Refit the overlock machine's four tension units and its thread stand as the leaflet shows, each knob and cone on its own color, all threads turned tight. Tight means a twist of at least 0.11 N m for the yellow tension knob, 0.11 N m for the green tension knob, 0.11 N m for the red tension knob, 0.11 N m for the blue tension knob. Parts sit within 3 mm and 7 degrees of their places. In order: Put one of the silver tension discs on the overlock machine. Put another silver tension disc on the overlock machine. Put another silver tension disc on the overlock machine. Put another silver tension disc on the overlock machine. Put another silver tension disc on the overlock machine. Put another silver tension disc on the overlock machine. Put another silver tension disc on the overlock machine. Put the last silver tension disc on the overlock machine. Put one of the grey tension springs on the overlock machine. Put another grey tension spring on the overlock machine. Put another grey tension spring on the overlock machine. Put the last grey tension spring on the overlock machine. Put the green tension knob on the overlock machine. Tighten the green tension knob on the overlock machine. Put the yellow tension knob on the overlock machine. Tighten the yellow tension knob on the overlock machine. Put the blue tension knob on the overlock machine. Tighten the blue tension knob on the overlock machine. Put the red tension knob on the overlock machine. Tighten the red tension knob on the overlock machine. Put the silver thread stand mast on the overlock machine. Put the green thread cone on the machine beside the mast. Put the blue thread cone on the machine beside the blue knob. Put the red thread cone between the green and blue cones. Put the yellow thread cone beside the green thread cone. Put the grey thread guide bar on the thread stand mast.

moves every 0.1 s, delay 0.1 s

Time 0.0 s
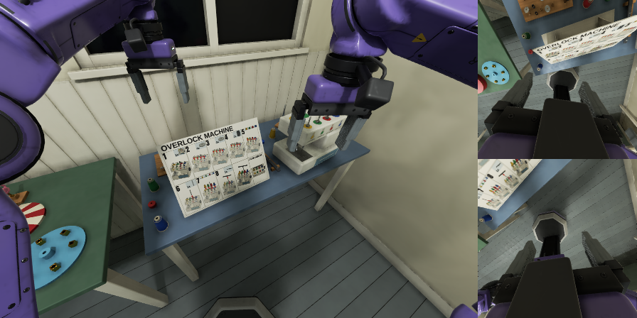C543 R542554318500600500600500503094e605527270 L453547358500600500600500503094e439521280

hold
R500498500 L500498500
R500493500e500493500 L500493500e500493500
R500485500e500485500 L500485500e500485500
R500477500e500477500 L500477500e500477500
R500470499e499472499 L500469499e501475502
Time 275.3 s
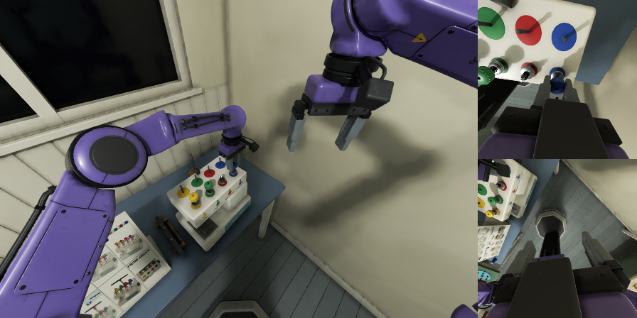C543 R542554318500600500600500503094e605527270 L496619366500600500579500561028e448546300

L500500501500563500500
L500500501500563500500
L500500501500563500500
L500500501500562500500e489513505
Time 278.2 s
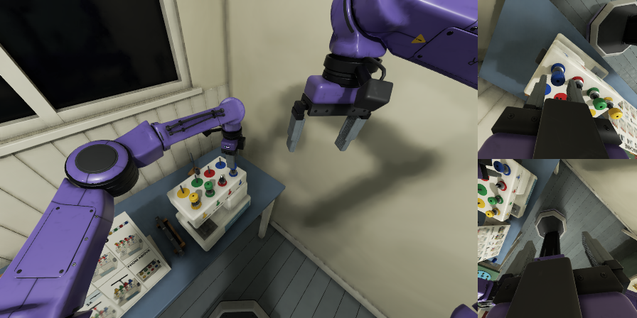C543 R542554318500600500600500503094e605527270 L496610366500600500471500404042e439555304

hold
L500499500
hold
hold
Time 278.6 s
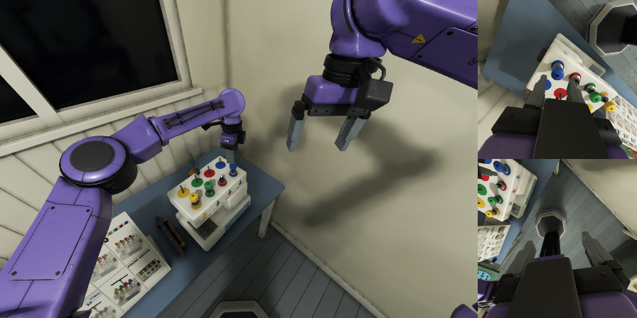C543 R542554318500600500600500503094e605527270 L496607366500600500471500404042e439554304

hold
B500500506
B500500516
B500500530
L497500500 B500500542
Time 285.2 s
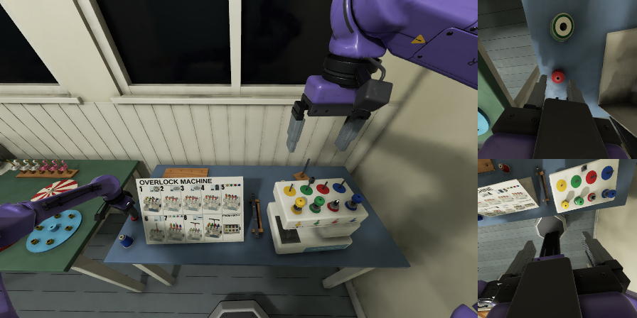C543 R541554318500600500600500503094e605527270 L375679345500600500595500469042e379579275

L501521500
L500516500
L500511500
L500507500
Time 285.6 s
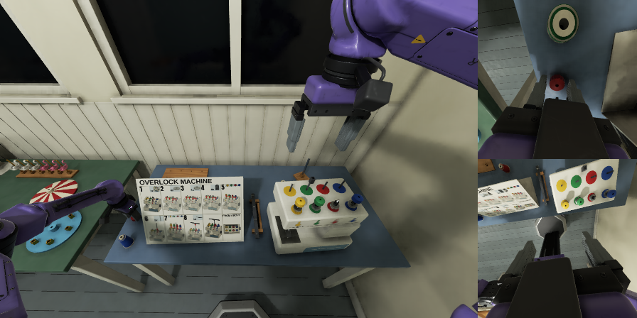C543 R541554318500600500600500503094e605527270 L376686344501600500595499469042e381582277

hold
hold
L500500500500500500460
L500499500500500500460
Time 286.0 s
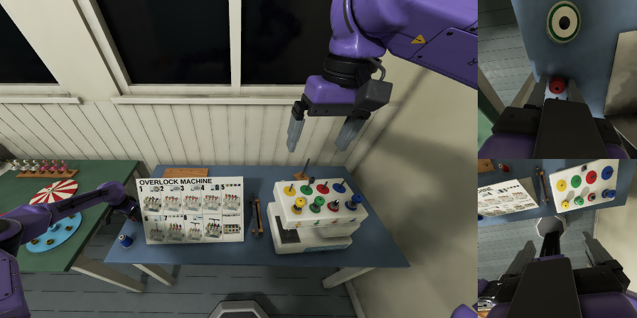C543 R541554318500600500600500503094e605527270 L375687345501600500595499469039e381582277

L500499500500500500472
hold
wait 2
L500488500
L501474499
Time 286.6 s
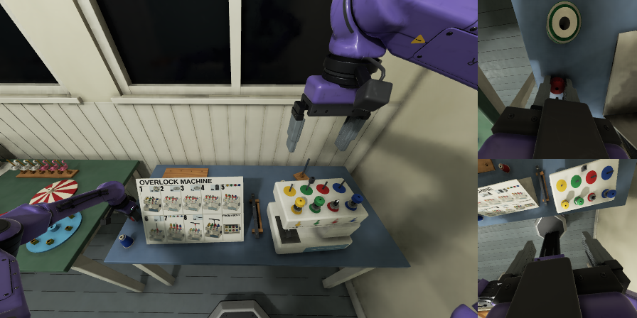C543 R541554318500600500600500503094e605527270 L375687345501600500595499469027e381582277

L502456497e486481479
L504444493
L506437489
L509435486
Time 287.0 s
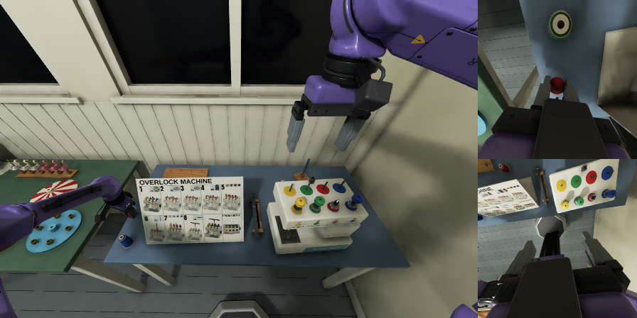C543 R541554318500600500600500503094e605527270 L376673343500600501595500469027e376575269

L510436483
L511436482
L511437481
L511436481
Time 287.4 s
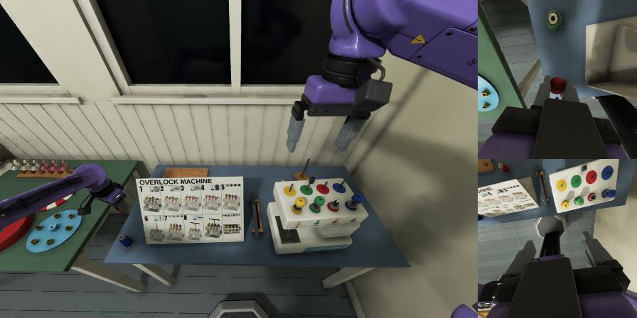C543 R541554318500600500600500503094e605527270 L379651338500600501595500469027e371570257

L512436481
L511438481
L510446484
L507458488
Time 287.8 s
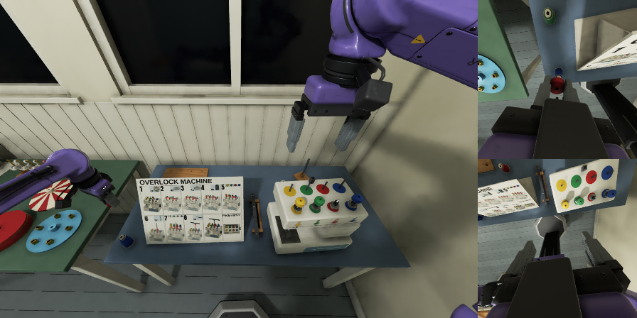C543 R541554318500600500600500503094e605527270 L383630332500600501595500469027e369570248

L504474493
hold
hold
hold
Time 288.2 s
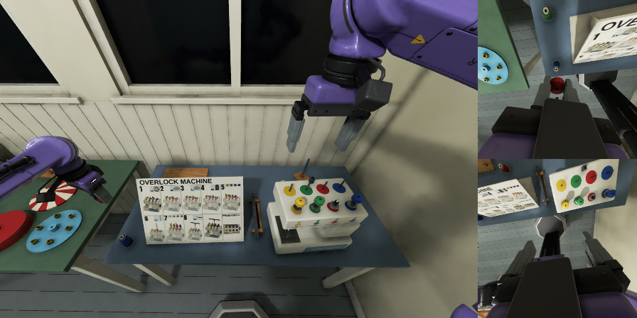C543 R541554318500600500600500503094e605527270 L384622330500600500595500469027e369570247

hold
R500498500 L500497500
R500491500e500491500 L500491500e500494500
R500482500e500482500 L500481500e500485500
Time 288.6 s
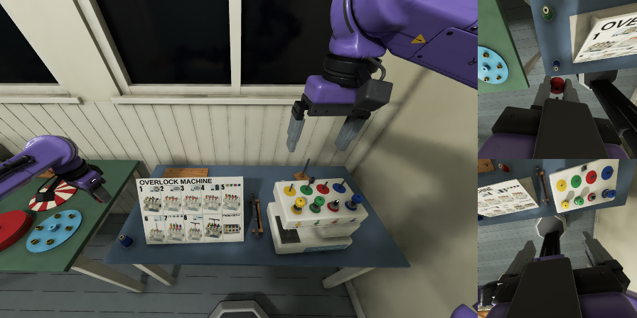C543 R541554318500600500600500503094e605527270 L384621330500600500595500469027e369570247

R500473500e500473499 L500473499e500477500
R500469499e499471499 L500469499e500472500
R501470499e499472499 L501471499e500473500
R501477499e502476501 L501477500e500474500
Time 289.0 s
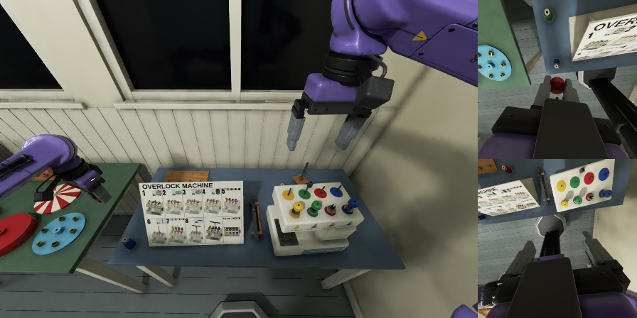C543 R541553318500600500600500503094e604527270 L384620330501600500595500469027e369570247

R501487500 L500487500
hold
hold
hold
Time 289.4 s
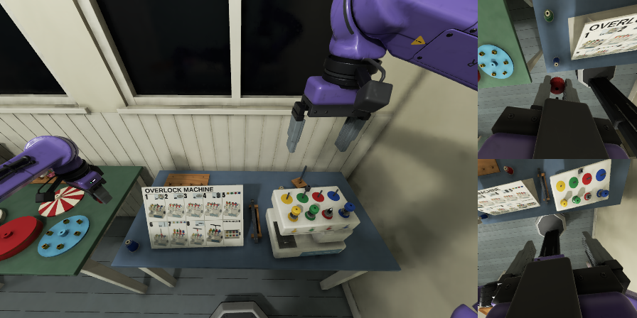C543 R542554318500600500600500503094e605527270 L384622329501600500595499469027e369571247

R499499500
hold
hold
B501500498
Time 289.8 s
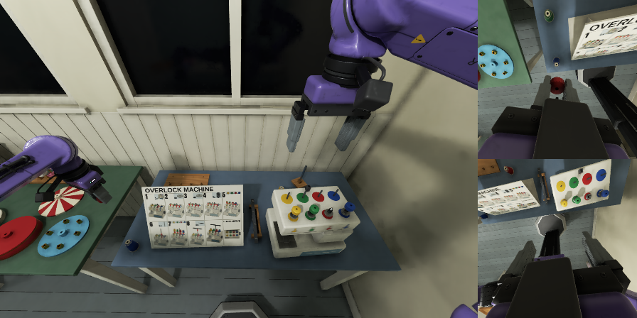C543 R541554318500600500600500503094e605527270 L384622330501600500595499469027e369570247

B503500491
B506500480
R501500501 L501500501 B509500468
L502500502 B513499457
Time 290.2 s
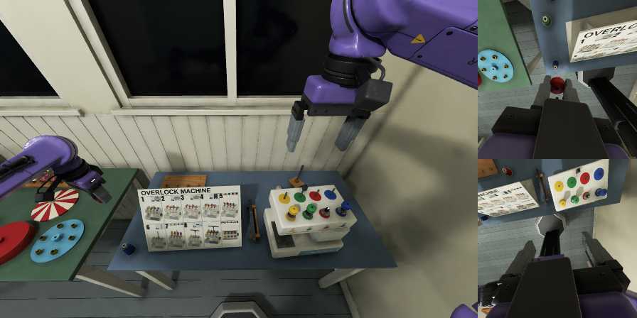C543 R541554318500600500600500503094e605527271 L384622330501600500595499469027e369571247

R503501501 B516499447
L502499502 B519499438
B521499432
L502499501 B523498425
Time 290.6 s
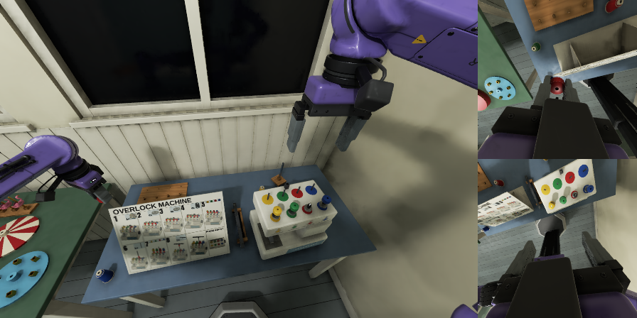C543 R542554318500600500600500503094e605527270 L385622330501600500595499469027e369570247

B525498419
R502500500 B526498416
B527498415
B526498413
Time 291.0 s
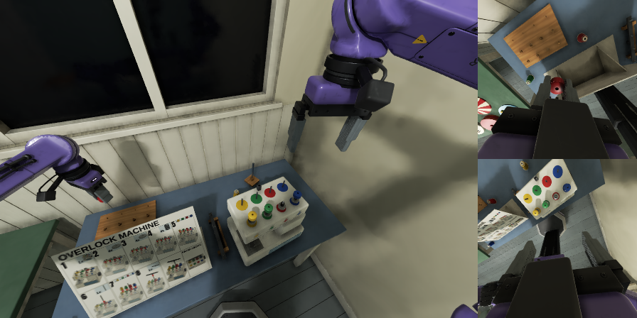C543 R542554318500600500600500503094e605527270 L385622330501600500595499469027e369570247

B526498413
B525498416
B525498421
B523498426
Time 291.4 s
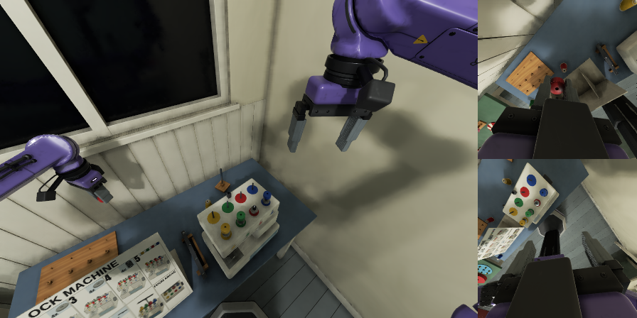C543 R542554318500600500600500503094e605527270 L385622330501600500595499469027e369570247

B521498433
B518499441
R499499498 B515499451
L499499498 B512499460
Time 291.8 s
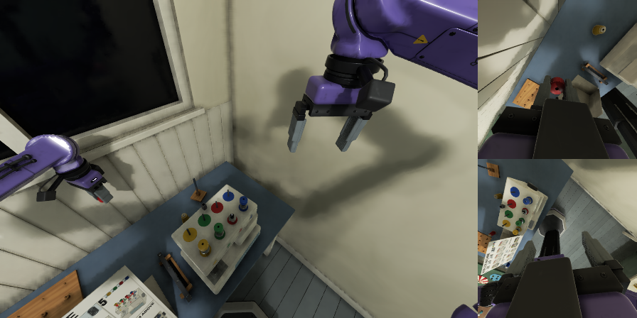C543 R542554318500600500600500503094e605527270 L385622330500600500595500469027e369570247

B509499469
L498500498 B506499481
R499500500
L498500498
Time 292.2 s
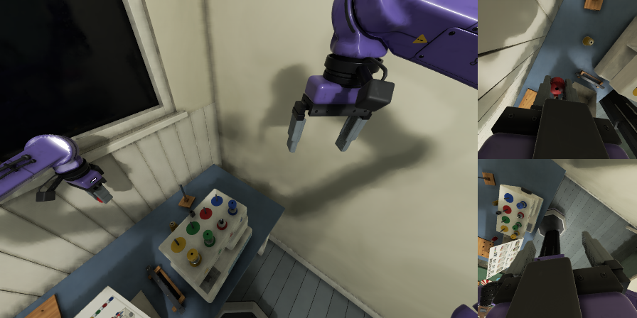C543 R542554318500600500600500503094e605527270 L384622330500600500595500469027e369570247

R498499499
R499499499
hold
hold
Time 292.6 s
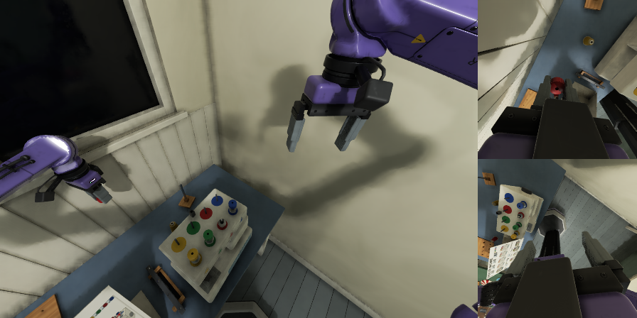C543 R541554318500600500600500503094e605527270 L384622330501600500595499469027e369570247

L513498505500496500500
L527497509500492500500
L546498514500487500500
L558499517500483500500
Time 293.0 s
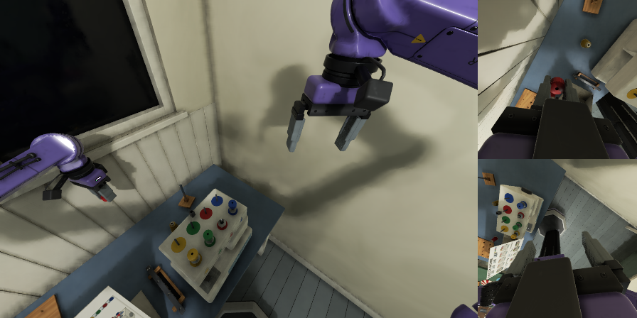C543 R542554318500600500600500503094e605527271 L391621332500600500597500476027e370567251

L567501517500481500500
L571501514500480500500e518474534
L572501509500480499500
L572500505500480499500
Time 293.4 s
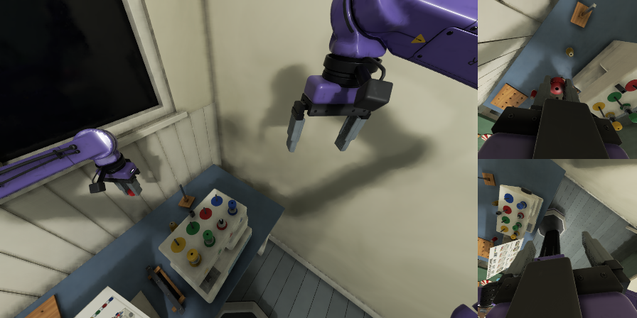C543 R541554318500600500600500503094e605527270 L413621337499600500600501498027e376558262

L572500501501480499500
L573500497501480500500e529476531
L573501493501480499500e530478529
L572501489500480499500e533478528
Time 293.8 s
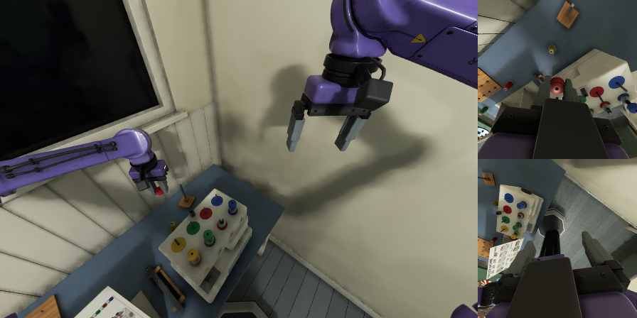C543 R541554318500600500600500503094e605527270 L437621337499600500598501521027e385549273

L571502484500480499500e536477526
L570503480500480499500e538477524
L569504476500480499500e540478521
L567505473500481499500e542479519
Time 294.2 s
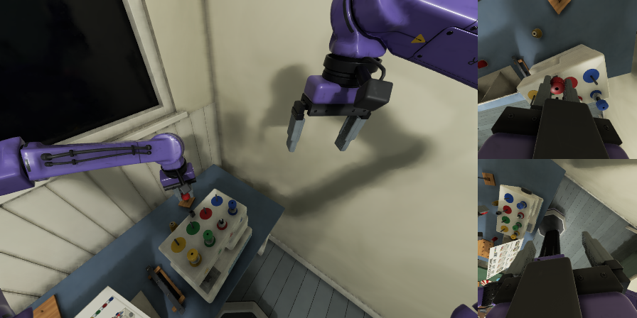C543 R541554318500600500600500503094e605527270 L460623331499600500590501543027e398541282

L565507469500481499500e544480516
L561509466500482499500e545482514
L551511468500484499500e540485511
L539512474500488499500e532490509
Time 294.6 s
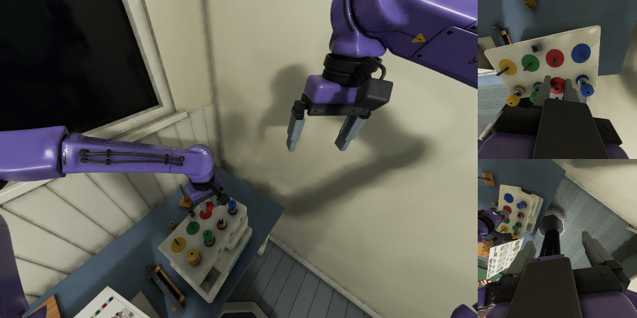C543 R541554318500600500600500503094e605527270 L481625321499600500579501561027e413535287

L523509483500492499500e520495505
Le509498503
L503501497
hold
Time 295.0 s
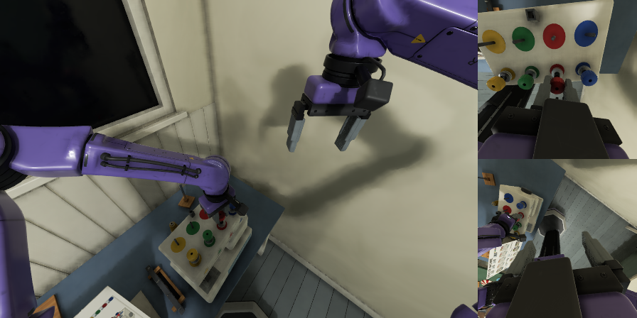C543 R541554318500600500600500503094e605527270 L486628317500600500575500566027e418534288

hold
hold
L500502500
L500505500
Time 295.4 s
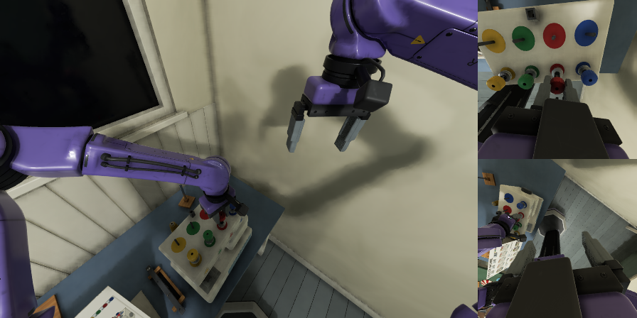C543 R541554318500600500600500503094e605527270 L487628317500600500575500566027e418534288

L499507500
L499508500
L500508500
L500507500500504500500
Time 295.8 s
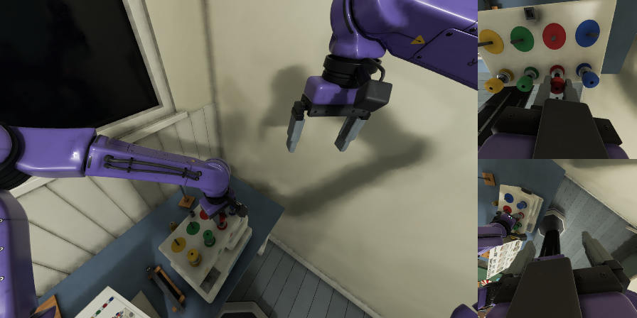C543 R541554318500600500600500503094e605527270 L486631317500600500575500566027e418534289

L500505500500523500500e494513506
L500503500500545500500e487521509
L501501500500563500500
L501500499500570500500e483529511
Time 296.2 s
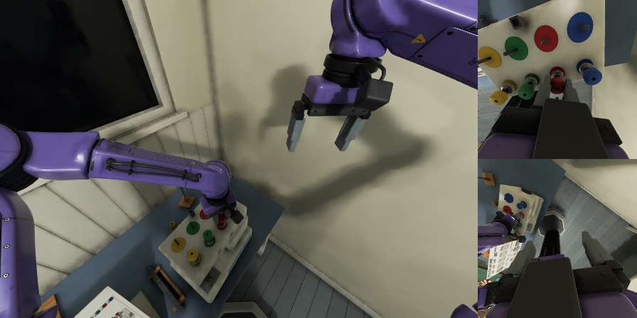C543 R541554318500600500600500503094e605527270 L486632317500600500595500532027e416539291

L501500499500572500500
L501500499500572500500e484531510
L500500499500572500500
L500500499500572500500e488529508
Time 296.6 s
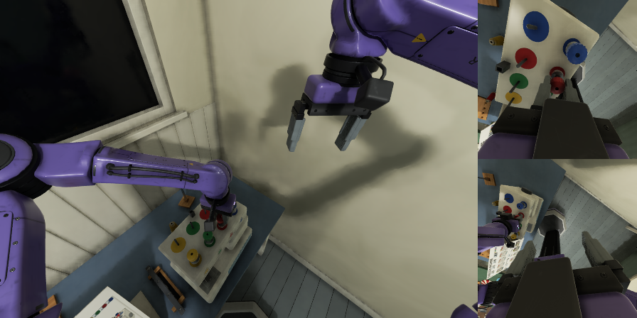C543 R541554318500600500600500503094e605527270 L487632316500600500588500452027e410549294

L500500500500572500500
L500500500500572500500e491528506
L500500500500572500500
L499500500500572500500e493526504
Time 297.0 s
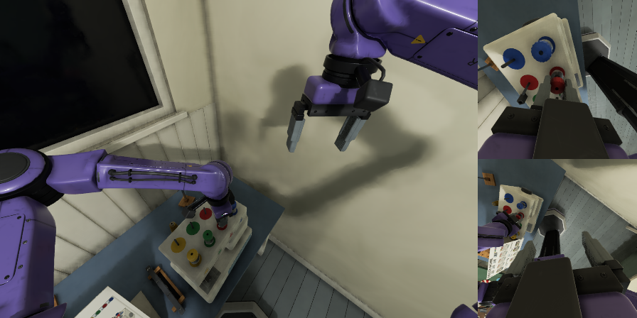C543 R541554318500600500600500503094e605527270 L487632316500600500524500403027e407558297

L499500500500572500500
L499500500500572500500e494526503
L499500500500572500500
L499500501500572500500e495525502
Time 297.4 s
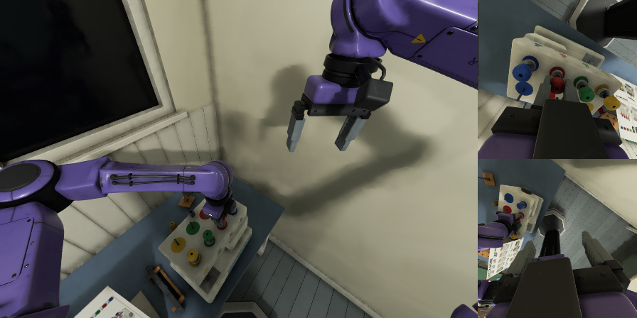C543 R541554318500600500600500503094e605527270 L487632316500600500444500417027e405566298

L499500501500572500500
L499500501500571500500e499525502
L499500501500571500500
L500500501500572500500e499526502
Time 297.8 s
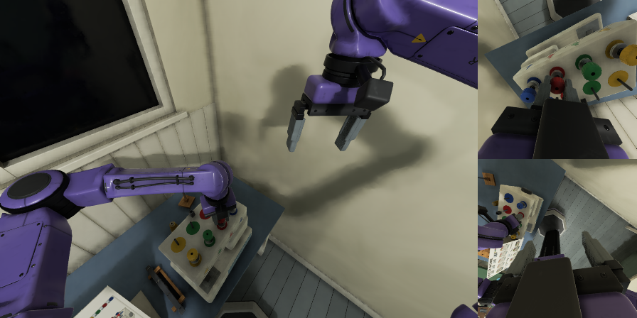C543 R541554318500600500600500503094e605527271 L486632316500600500401500484027e405574298

L500500501500572500500
L500500501500572500500e500524500
L500500501500572500500
L500499501500572500500e501526499
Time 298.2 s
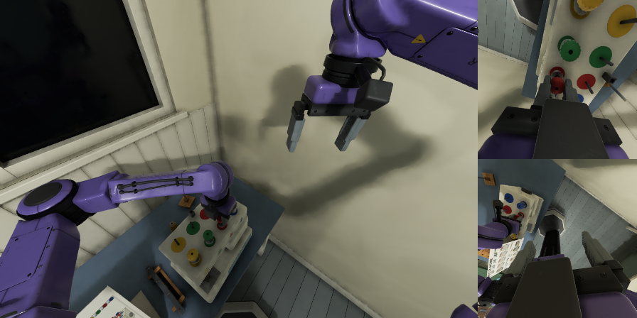C543 R541554318500600500600500503094e605527270 L486632316500600500422500562027e405581298

L500499501500572500500
L501499501500572500500
L501499501500572500500e503524498
L501499501500568500500
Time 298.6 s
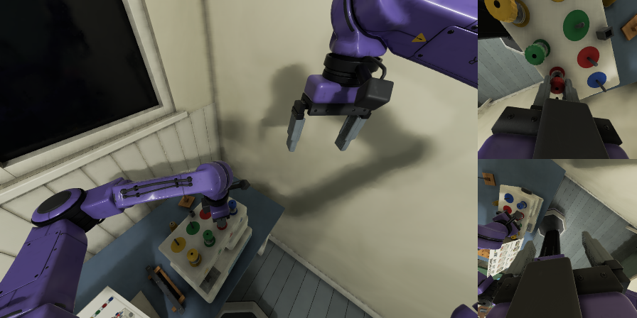C543 R541554318500600500600500503094e605527270 L486632316500600500493500600027e405589298

L501499501500549500500
hold
L501499500500509500500
hold
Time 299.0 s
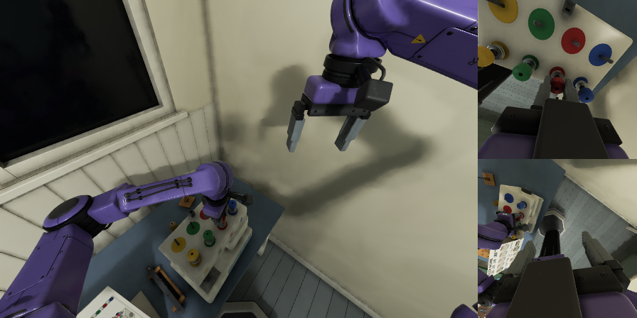C543 R541554318500600500600500503094e605527270 L486632317500600500536500593027e406593297

hold
hold
L501499500500500500513
hold
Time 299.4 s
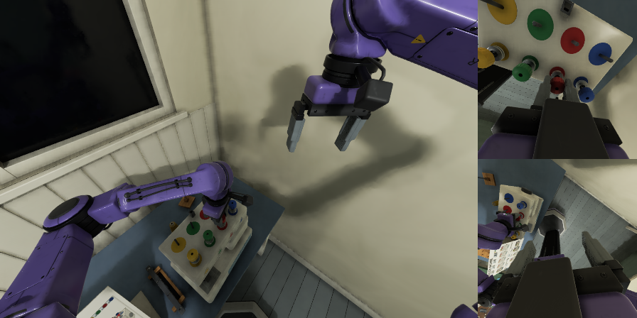C543 R541554318500600500600500503094e605527270 L487632317500600500536500593041e406593297

L500500500
hold
L499500500500487500500e499499500
L500500500500465500500
L500500500500444500500e497483502
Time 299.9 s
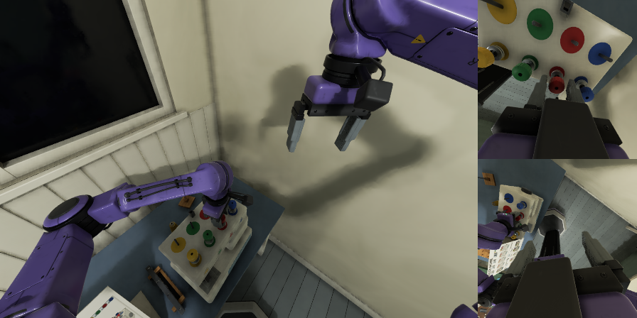C543 R541554318500600500600500503094e605527270 L486632317500600500530500595040e406592298

L500500500500432500500
L500500500500429500500e495478501
L500499500500428499500
L500499500500428499500e499477501
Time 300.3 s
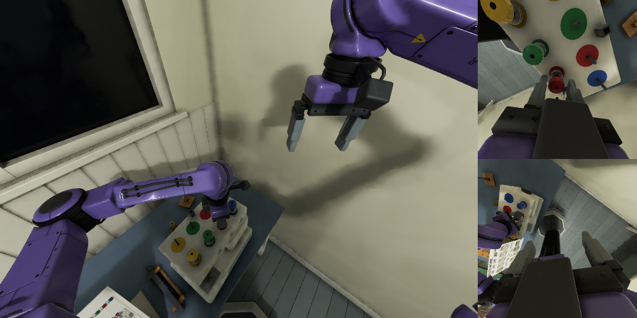C543 R541554318500600500600500503094e605527270 L486632317500600500457500590040e405585298

L500499500500428500500
L500500500500428500500e498477500
L500500500500428500500
L500500500500428500500e499478499
